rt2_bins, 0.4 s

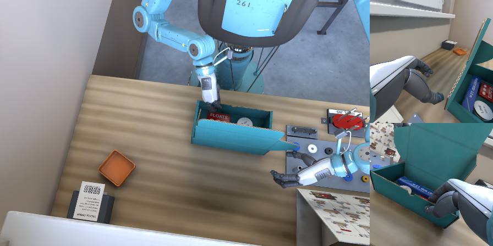R 416 -66 64, 8 38 -92, 100 1 9, 1, tips 15 37 124, 21 53 125, 5 53 125. L 613 151 145, -34 -57 -74, -86 51 0, 63, tips 15 -10 124, 21 -88 125, 4 -88 125. Base. Camera 820 -118 969, -33 -6 -94, -17 99 0

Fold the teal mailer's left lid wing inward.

0 129 128 121 128 128 128 255 131 150 119 126 113 121 128 121 124 80 119 130 129 129 150 124 128 125 128 128 134 128 128 133 128 128 128 128
